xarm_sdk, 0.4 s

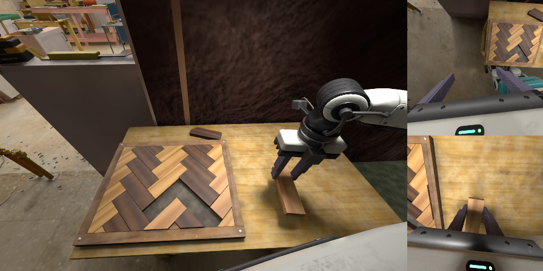R 307 -311 87, -1 -1 -100, -32 -95 1, 45. L 360 377 449, 0 0 -100, 0 -100 0, 128. Base. Head -14 46. Camera 149 -20 490, 67 -17 -72, -24 -97 0
right.set_servo_cartesian([307.2, -310.8, 87.3, 179.4, 0.1, -18.7])
right.set_gripper_position(300)
left.set_servo_cartesian([360.5, 376.8, 449.1, -179.9, 0.0, 0.0])
left.set_gripper_position(850)
base.move(0.0, 0.0, 0.0)
head.move(-14.0, 45.9)

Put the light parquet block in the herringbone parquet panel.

right.set_servo_cartesian([325.6, -212.3, 92.9, 179.9, -0.1, -29.9])
right.set_gripper_position(236)
left.set_servo_cartesian([360.1, 377.2, 449.0, -180.0, 0.0, 0.0])
